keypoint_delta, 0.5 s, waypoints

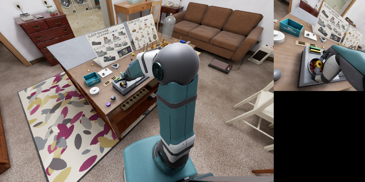R -102 580 545, -16 99 -1, -23 -3 97, 12, tips 17 26 106, 18 61 108, 6 44 67. Base. Head -13 51. Camera 652, 0 77 64, 100 0 0

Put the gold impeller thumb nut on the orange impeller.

R501501501497499503499500494t501501500i500499500m500500497 B500500500
